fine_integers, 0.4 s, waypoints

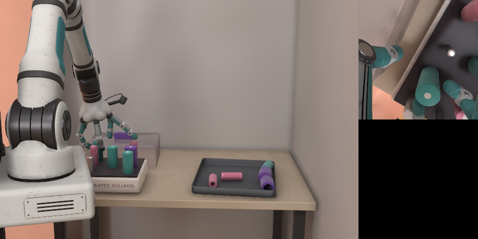R 245 528 118, 18 18 -97, -66 -70 -25, 70, tips 0 -43 147, 109 -35 132, 26 35 146, -25 35 146, -109 -35 133. Base. Camera 84 -1135 554, 24 95 -22, 97 -25 0
24473,52845,11753,-26969,10729,-1442,7003,0,-4256,14679,10929,-3541,13205,2557,3488,14629,-2513,3517,14636,-10858,-3519,13316,0,0,0

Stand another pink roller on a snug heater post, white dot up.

24529,52856,13715,-26968,10721,-1435,7057,0,-4304,14688,11303,-3626,12856,2576,3506,14655,-2527,3536,14662,-11026,-3597,13140,-23,-3,3
